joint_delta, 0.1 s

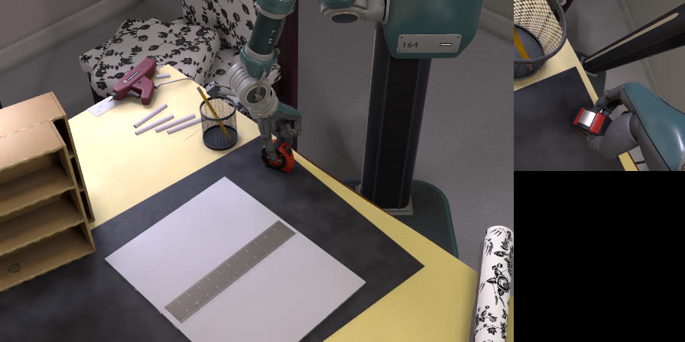R joints 144 14 144 130 26 43 -43, 272 -309 46, 32 11 -94, -86 45 -24, 29, tips 15 24 124, 24 70 125, 6 66 125, -10 40 61, -21 40 55. Torso joints 566. Camera 1496 -275 1209, -70 -5 -71, -4 100 -3

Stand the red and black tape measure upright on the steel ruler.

R500500500500500499500485t502520494i498489498m500489496r500500498l500501499
